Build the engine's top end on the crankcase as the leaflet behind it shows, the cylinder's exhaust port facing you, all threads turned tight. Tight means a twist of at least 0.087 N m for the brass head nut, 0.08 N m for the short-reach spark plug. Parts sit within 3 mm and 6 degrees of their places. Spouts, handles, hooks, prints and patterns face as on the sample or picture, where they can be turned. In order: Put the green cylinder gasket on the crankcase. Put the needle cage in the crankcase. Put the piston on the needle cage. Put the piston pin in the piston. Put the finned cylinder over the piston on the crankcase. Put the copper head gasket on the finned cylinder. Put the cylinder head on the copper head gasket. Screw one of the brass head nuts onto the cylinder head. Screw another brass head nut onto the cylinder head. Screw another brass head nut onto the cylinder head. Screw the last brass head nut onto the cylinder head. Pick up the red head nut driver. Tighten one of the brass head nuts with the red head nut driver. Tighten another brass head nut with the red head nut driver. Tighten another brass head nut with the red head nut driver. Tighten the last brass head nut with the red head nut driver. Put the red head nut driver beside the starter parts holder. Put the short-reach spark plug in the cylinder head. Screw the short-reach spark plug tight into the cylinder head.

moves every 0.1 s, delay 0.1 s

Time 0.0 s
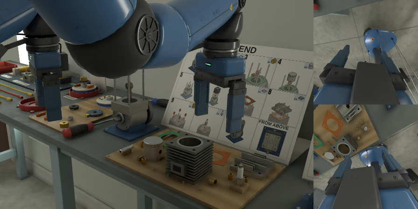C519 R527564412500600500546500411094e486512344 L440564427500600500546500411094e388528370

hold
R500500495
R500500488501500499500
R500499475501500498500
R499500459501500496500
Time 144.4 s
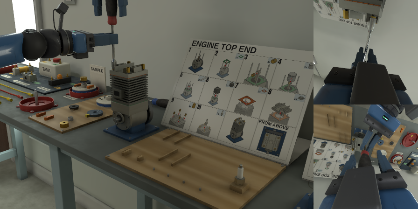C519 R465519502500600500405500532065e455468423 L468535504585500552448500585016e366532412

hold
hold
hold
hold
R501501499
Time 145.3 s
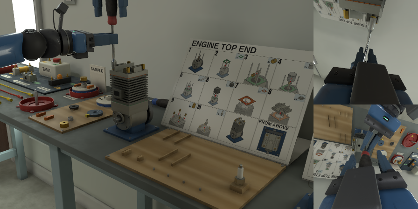C519 R465520502500600500405500532065e455468423 L468535503585500552448500585016e366532412

R502498502499501500460 L498500499
R501498501499501500460
R500499501500500500460
hold
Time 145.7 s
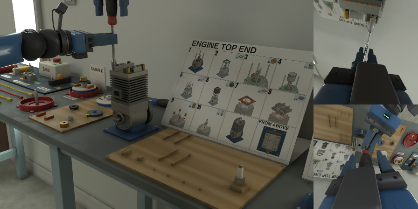C519 R466519502500600499406500533065e455465424 L467535503585500552448500585016e366532412

R500499500500500500460
R500499499500500500460
R500500499500500500466
hold
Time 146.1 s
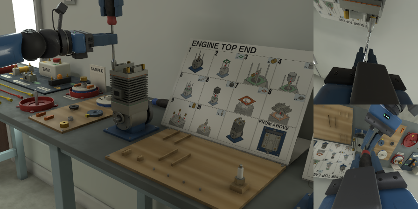C519 R466519502500600499406500533033e455465424 L467535503585500552448500585016e366532412

R500500500500504500500
R500500500500523500500 L500501500
R500500500500544500500 L500502500
R500500500500554500500
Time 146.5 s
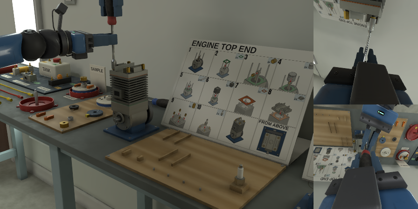C519 R466519502500600500417500555033e455465424 L467535503585500552448500585016e366532412

R500500500500555500500 L500501500
R499500500500555500500
R499500500500555500500
R499500500500555500500
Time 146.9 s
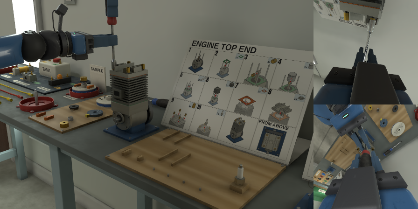C519 R466519502500600500486500599033e455465423 L467536503585500552448499585016e366532412

R499500500500555500500
R499500499500555500500
R500500499500555500500 L500499500
R500500500500555501500
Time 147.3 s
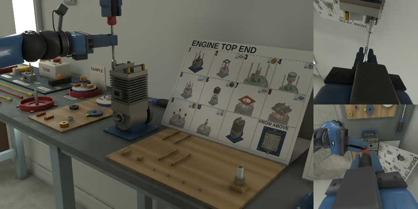C519 R466519502501600500564499577033e455466423 L467536503585500552448500585016e366532412

R500500500500555501500
R499500500500555500500
R499500500500555500500
R499500500501556501500
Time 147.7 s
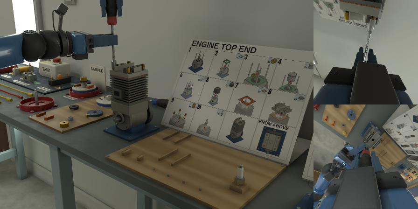C519 R466519502501600500600499503033e455466423 L467535503585500552448500585016e366532412

R500500500501555501500
R499500500501555501500
R499500500500555501500
R499500500500555501500
